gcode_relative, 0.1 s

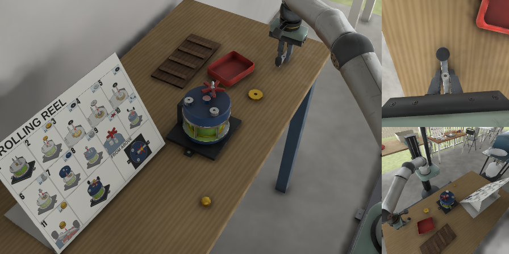R 558 -476 25, -1 0 -100, 100 0 -1, 17. Camera 195 784 1056, 34 -59 -74, -87 -50 1

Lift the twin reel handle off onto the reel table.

G91 G1 X-0.2 Y-0.1 Z-3.7 A0.0 B0.0 C0.0 S0.0
